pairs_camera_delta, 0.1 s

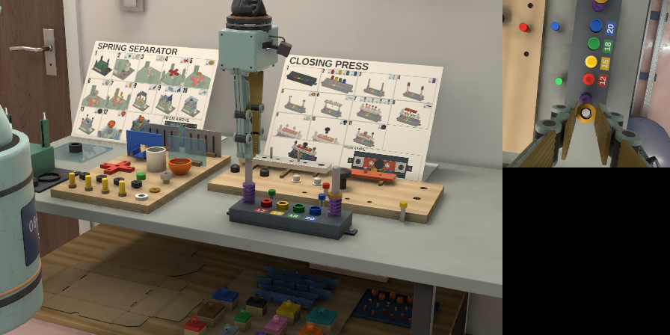R -5 -48 1533, 0 95 30, -41 28 -87, 27. Base. Camera 579, 0 -95 -30

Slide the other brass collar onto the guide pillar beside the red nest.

position x=+0 y=+11 z=+4 rotation rx=+0.0 ry=+0.0 rz=-0.1 grip=-8 | base forward=+0 left=+0 turn_left=+0.0
